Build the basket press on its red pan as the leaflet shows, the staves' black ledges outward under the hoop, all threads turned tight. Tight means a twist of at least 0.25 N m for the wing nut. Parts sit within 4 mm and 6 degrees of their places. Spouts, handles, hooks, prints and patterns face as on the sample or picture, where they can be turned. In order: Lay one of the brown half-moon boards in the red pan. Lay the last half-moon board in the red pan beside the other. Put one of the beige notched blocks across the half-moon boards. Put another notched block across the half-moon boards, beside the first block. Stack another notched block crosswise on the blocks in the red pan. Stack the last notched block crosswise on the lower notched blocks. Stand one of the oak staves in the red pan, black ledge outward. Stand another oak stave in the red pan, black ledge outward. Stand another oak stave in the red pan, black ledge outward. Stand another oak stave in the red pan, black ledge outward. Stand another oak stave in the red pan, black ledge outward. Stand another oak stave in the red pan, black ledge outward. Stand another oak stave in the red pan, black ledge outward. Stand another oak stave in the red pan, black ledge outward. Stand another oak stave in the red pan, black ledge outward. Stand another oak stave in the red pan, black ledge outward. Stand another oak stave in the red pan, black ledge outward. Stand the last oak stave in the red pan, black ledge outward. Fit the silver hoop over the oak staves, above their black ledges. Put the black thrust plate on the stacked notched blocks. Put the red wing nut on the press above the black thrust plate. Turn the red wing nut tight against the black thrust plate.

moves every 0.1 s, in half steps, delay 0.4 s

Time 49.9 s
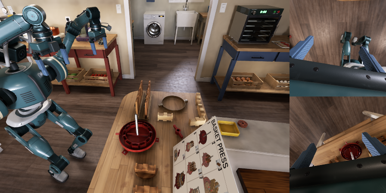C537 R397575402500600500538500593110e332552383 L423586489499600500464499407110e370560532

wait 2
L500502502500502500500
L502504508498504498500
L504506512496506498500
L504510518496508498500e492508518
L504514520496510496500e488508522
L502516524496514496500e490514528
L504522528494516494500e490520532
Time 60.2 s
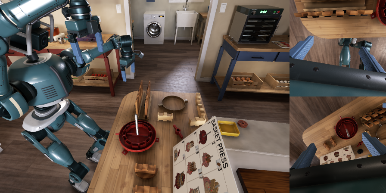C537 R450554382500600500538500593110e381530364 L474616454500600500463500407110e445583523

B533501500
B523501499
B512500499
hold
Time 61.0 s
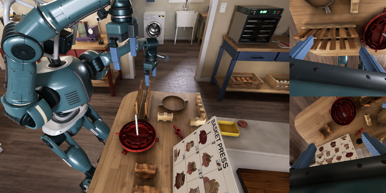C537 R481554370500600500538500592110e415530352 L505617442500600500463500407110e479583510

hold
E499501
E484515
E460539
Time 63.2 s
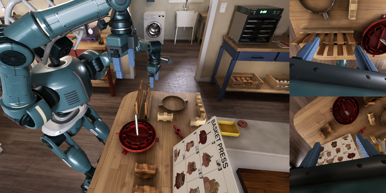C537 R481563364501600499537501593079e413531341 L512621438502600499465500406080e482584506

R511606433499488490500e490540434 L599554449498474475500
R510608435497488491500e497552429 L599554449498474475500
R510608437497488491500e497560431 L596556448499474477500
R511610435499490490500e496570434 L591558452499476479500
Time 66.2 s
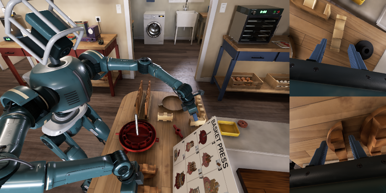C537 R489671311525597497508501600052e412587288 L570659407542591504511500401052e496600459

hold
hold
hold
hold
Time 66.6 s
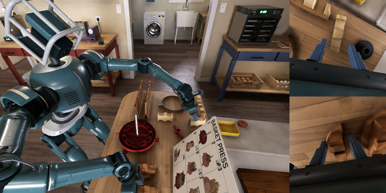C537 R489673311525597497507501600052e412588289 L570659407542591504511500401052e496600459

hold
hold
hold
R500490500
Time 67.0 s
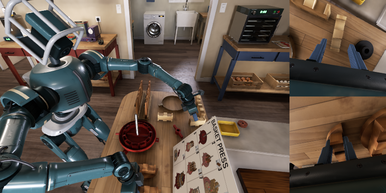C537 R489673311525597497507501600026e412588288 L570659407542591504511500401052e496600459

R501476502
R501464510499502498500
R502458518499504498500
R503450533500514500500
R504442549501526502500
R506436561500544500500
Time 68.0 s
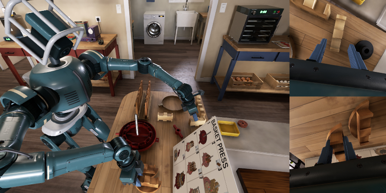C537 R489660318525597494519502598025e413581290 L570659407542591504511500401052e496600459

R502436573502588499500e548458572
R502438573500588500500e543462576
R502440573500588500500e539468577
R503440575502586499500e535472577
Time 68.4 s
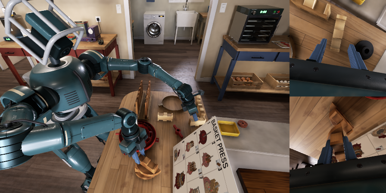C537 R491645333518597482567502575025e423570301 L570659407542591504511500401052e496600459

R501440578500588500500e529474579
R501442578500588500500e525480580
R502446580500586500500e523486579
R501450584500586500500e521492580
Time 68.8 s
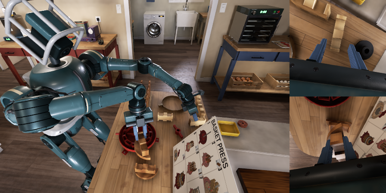C537 R491631350503597474599501516025e433561318 L570659407542591504511500401052e496600459

R503456588500586500500e518498578
R505470587501584502500e517508574
R505490583501578502500
R505522570500572500500
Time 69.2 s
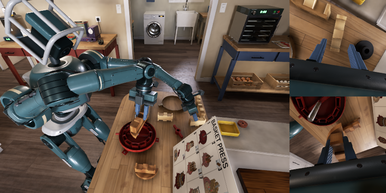C537 R492618367487597478588501452025e439557336 L570659407542591504511500401052e496600459

R503550552500566500500
R500584532501562502500
R500608513498556501500
R498616494500538500500
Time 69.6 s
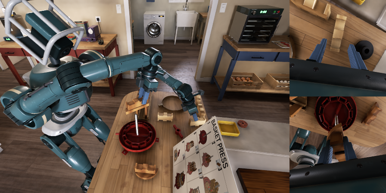C537 R493611387476596490542501409025e443558352 L570659407542591504511500401052e496600459

R497616484500518500500e517550464
R497600480500506500500
R498580482
R497556486
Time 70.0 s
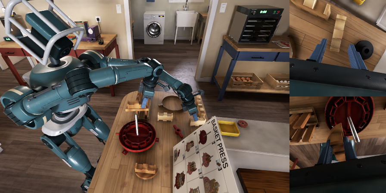C537 R493629394474596501496500400025e446565352 L570659407542591504511500401052e496600459

R499532492
R500514494
hold
hold
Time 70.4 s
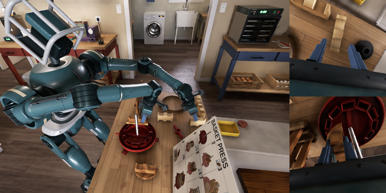C537 R493651390474596503488500401025e450575347 L570659407542591504511500401052e496600459

hold
hold
hold
R501502497
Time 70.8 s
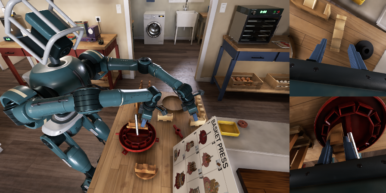C537 R492656389474597503488500401025e450577346 L570659407542591504511500401052e496600459

R502506495
R502508495498500501500
R502508495e503514497
R502508495498500501500e504518494
R502508493e504516494
R501508496
R499510498
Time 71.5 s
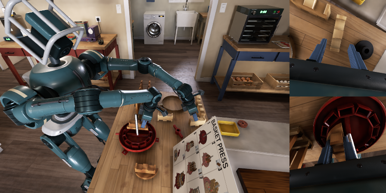C537 R493657388474597503488499401025e450578346 L570659407542591504511500401052e496600459

R500510500
R500510500
R500510500
R500510500
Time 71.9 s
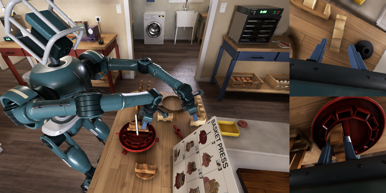C537 R493659387474596502488499401025e451581344 L570659407542591504511500401052e496600459

R500508500
R500508500
R500510500
R500510500
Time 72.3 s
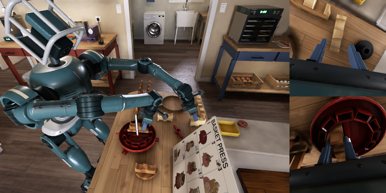C537 R493661387474596502488499401025e451582344 L570659407542591504511500401052e496600459

R500510500
R500508500
hold
hold
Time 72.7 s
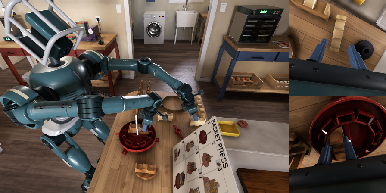C537 R493663387474596502488499401025e451583345 L570659407542591504511500401052e496600459

R500502500498500501510
R500502500498500501507
hold
hold
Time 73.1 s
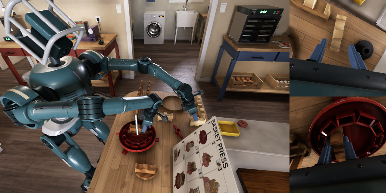C537 R493665387474596502488499401025e452584345 L570659407542591504511500401052e496600459

R500494500
R500482500
R500466500
R500450500
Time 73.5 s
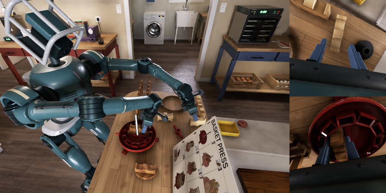C537 R493665387473596501488498401032e452585345 L570659407542591504511500401052e496600459

R500446494500506500500
R500450487501514502500
R499458477501522504540
R499468466501532504540
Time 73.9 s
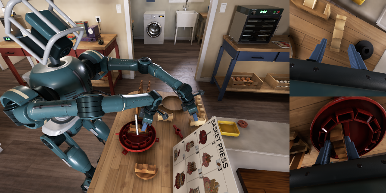C537 R493658387474596501488498401032e451581344 L570659407542591504511500401052e496600459

R500480451502544506540
R501490436504560507540
R502500425504572507540
R502510415506582506540e465492421
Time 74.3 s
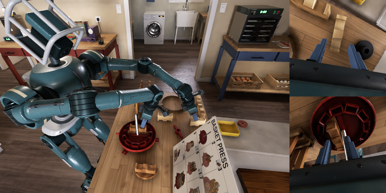C537 R493649383473596505475498403038e449576341 L570659407542591504511500401052e496600459

R504518412508588506540
R507522409508590506532e448514410
R508526413510586505500e446520417
R507530415510580503500e444528422
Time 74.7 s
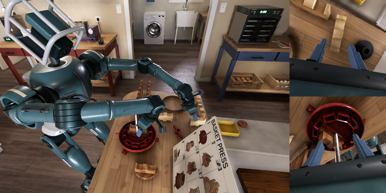C537 R493648369475595521433499426074e444574327 L570659407542591504511500401052e496600459

R507530422507564502500e451532437
R505536428504544501500e465524459
R503536448502522499500e482520479
R500532470500508500500
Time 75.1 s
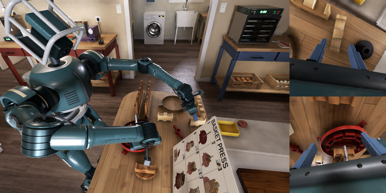C537 R494653349493592539401500484109e433576309 L570659407542591504511500401052e496600459

R500520487
R501508496
hold
hold
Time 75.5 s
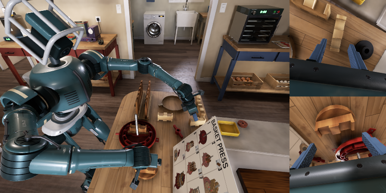C537 R495661336505590543401499512110e425582299 L570659407542591504511500401052e496600459

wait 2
R501508504
R504518505499500498500
R503530503
R500538500
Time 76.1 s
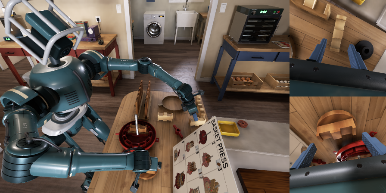C537 R495663335505590542401499512110e425583298 L570659407542591504511500401052e496600459

R500534500
R500524500
R500512500
hold
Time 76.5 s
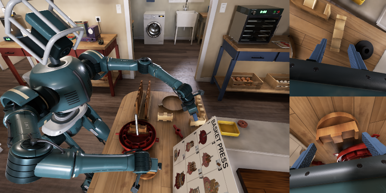C537 R495668336505591542401500512110e426585299 L570659407542591504511500401052e496600459

hold
R500500500500500500472
hold
hold
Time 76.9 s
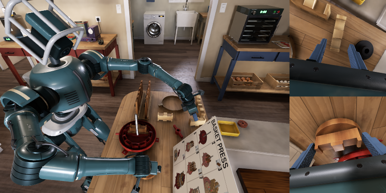C537 R495672336505591542401500512110e427588299 L570659407542591504511500401052e496600459

hold
hold
hold
hold
hold
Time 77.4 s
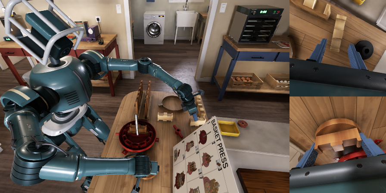C537 R495672336505591542401500512094e427588299 L570659407542591504511500401052e496600459

R500488500
R500478500
R498466505
R494460515
R486454532
R476452555
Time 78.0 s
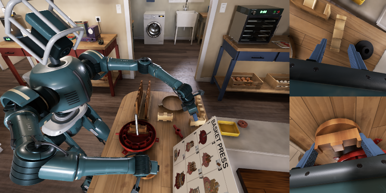C537 R495671336505591542401500512093e427588299 L570659407542591504511500401052e496600459

R469452576
R464456593
R463466602501498502500
R469478600
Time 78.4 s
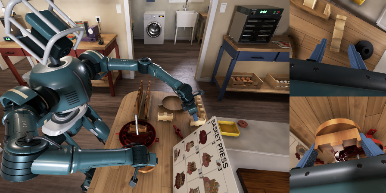C537 R493662341505591542401500512093e425582299 L570659407542591504511500401052e496600459

R479494586
R488508570
R497512547
R501512527
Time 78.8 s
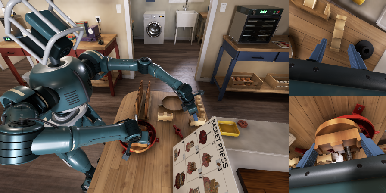C537 R486653361505591542401500512093e425572302 L570659407542591504511500401052e496600459

R500506513
hold
hold
hold
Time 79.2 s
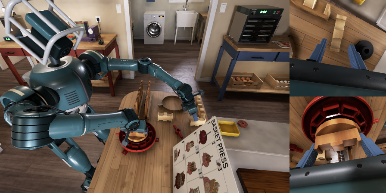C537 R484655375504591542401500512093e431569309 L570659407542591504511500401052e496600459

R502502499
R500506500
R501510502
R501510502
R501510502499500498500
R499510503
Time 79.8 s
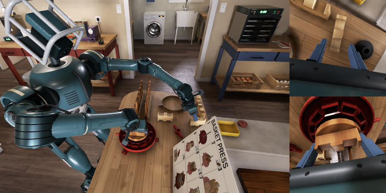C537 R484656375505591542401500512093e432569310 L570659407542591504511500401052e496600459

R499510503
R500510500
R500510500
R500508500
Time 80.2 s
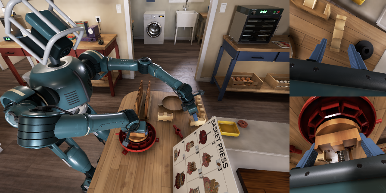C537 R484658376505591542401500512093e432570311 L570659407542591504511500401052e496600459

R500508500
R500508500
R500510500
R500510500
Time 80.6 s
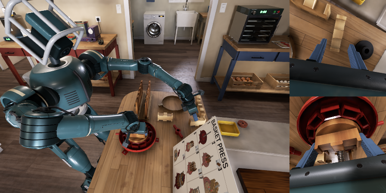C537 R484660376505591542401500512093e433571311 L570659407542591504511500401052e496600459

R500510500
R500510500
R500510500
R500508500
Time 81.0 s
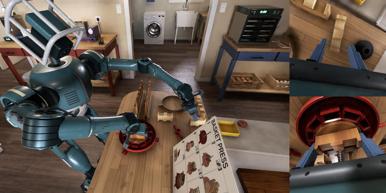C537 R484662376505591542401500512093e434572311 L570659407542591504511500401052e496600459

R500506500
hold
hold
R500500500
